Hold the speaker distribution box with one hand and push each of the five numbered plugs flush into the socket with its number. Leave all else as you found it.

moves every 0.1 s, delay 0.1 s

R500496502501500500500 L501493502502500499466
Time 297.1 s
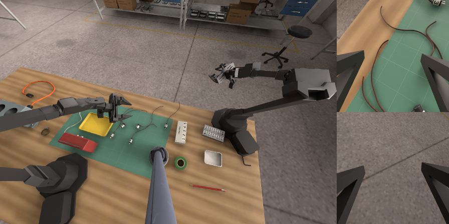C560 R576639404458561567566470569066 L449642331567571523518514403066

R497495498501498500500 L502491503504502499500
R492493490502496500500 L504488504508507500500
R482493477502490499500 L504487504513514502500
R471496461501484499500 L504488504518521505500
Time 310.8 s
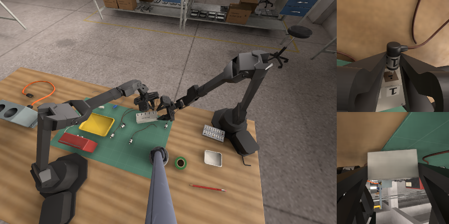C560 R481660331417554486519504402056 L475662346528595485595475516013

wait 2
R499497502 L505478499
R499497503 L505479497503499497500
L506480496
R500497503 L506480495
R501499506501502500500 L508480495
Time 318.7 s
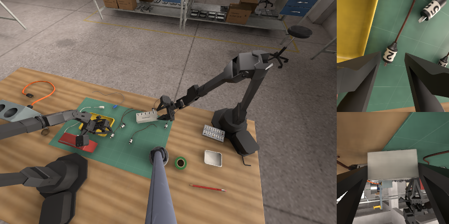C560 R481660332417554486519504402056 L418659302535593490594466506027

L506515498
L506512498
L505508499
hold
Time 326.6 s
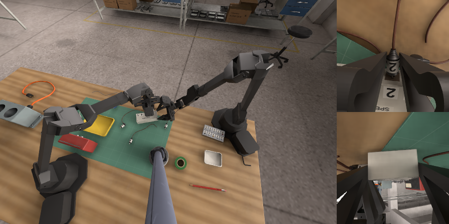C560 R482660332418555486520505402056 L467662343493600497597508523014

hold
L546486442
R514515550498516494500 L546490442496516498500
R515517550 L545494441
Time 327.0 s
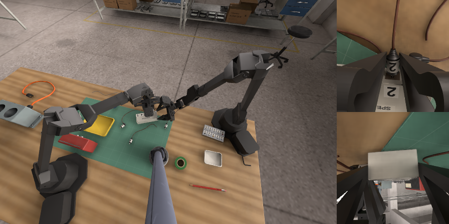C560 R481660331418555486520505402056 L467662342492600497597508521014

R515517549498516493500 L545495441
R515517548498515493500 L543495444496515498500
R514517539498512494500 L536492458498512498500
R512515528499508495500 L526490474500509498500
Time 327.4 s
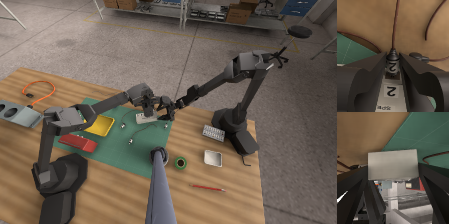C560 R482660332418555486520504402056 L467662342492600497598508520014

R508511513500504497500 L514488490502506498500
R505506500500500498500 L505486503504503498500
R502502500500500500500
R500498503500500501500 L506486500503502498500
R499497504 L506486499
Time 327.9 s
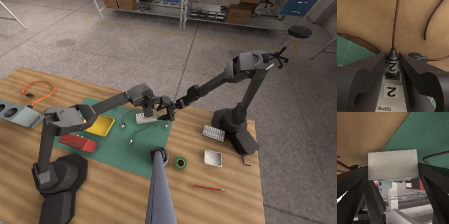C560 R482660332418555486519504402056 L468662343492600498598508518014

hold
R499497504500501501500
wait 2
R505506520500506498500 L516491483499504498500
R511514535499511495500 L526495468497507498500
R515518542499513493500 L535496454495510498500
R517521547499515492500 L541497443494512498500
R517522548 L543496440
L543496440494513499500
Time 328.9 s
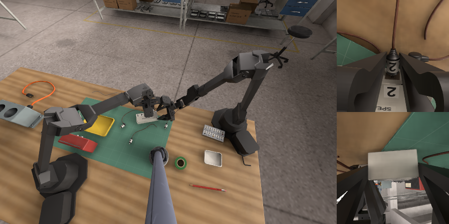C560 R482660331418555485520504402056 L468662342492600498598509519014

hold
R517521548 L543495440
R516518550498516493500 L544492441495514497500
R514515552498517494500 L545489442
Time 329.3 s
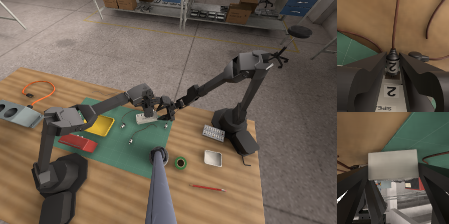C560 R482660331418555486520505402056 L467662342491600497598509520014

R514514552 L545488442
R514514550498516494500 L544488444496513497500
R513515540499513494500 L535488457497511497500
R512514528499509494500 L524489473499507497500
R509511512499504496500 L511487490501504497500
R505506499500500498500 L501485504503501498500
R502502499500500500500
R500498501500501501500 L503485500502502498500
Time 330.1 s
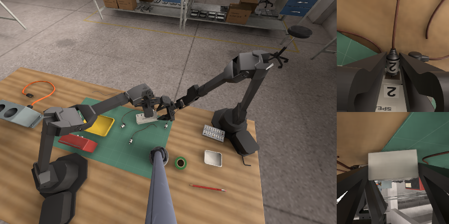C560 R482660331418555486520504402056 L468662342491600498598509519014

R500497502 L504485499
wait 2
R506506519500506497500 L516489483500504498500
R511514534499511495500 L527493467498507498500
R515519541499513493500 L536494452496510499500
R517521546499515492500 L544494440495512499500
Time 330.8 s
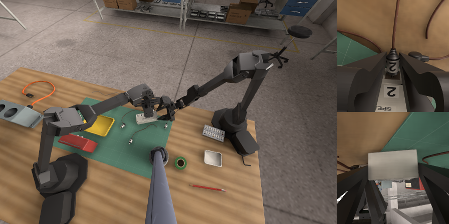C560 R482660331417555486520504402056 L467662342491600498598509519014

R517521548 L545495438
R517520549498516492500
hold
R516519550 L546495439
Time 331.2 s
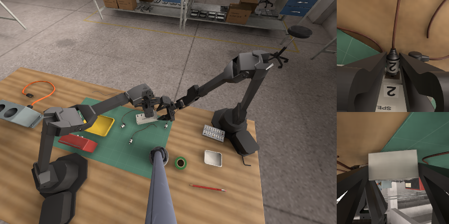C560 R482660331417555486520505402056 L467662342491600497597510521014

R515516551498516493500 L547491440
R513514552499516494500 L548488440496515497500
R513513552 L548487440
R512513550499515495500 L547487443
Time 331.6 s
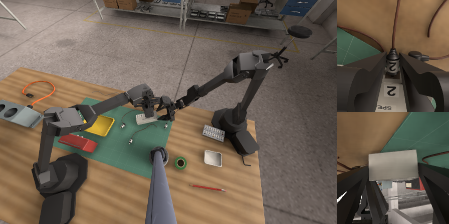C560 R482660331418555486520504402056 L467662341490599497597510522014

R512514540500512495500 L538488457498512497500
R510514528500508495500 L528489474500509497500
R507511513500504496500 L515487491502505497500
R503506500500500498500 L504486505504502497500
R500502500500500500500 L504486505
R499498503501500501500 L506486501503503498500
R498497504
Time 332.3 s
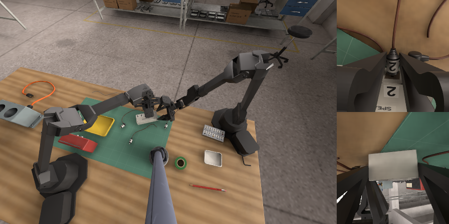C560 R482660331418555486519503402056 L467663342490599497597510521014

hold
hold
R498493504501500502510 L506485500502501498510
R497489504500501503500 L506485500502501497505
R497488504 L507482500503501497500
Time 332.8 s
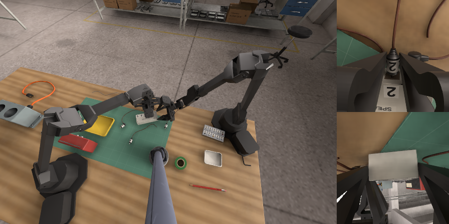C560 R482660332418555486519503402061 L467662342490599498597510520014

L507479502504501495500
R496485502501500503500 L505479504504500492500
R494481502501499504500 L503479505505499489500
R491477500501498505500 L502479505505499485500
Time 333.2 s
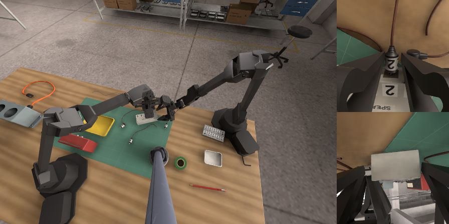C560 R482660332418555486519503402066 L468663341492600498598508520019

R488475499501497506500 L502480505506498482500
R485479498501494505500 L502481505507498480500
R484486498500493505500 L503481505507498479500
R485490498500493504500 L503481504506498482500
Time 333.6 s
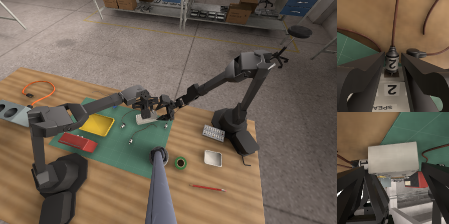C560 R480657331418554483522503403066 L468663341508600501597492521019

R487494499500494504500 L503481504505498485500
R490494499500496503500
L503481504504499493500
hold
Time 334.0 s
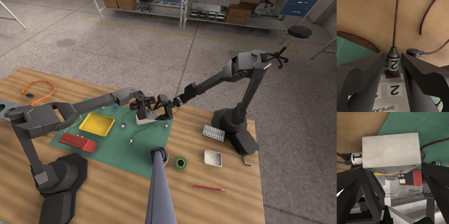C560 R478657330418552477528503404066 L468663341520598504595480522019

hold
R493493501500499503500 L503487504502500497500
R492494500501498503460 L503492504501501498481
R492494500501499503460 L503493504
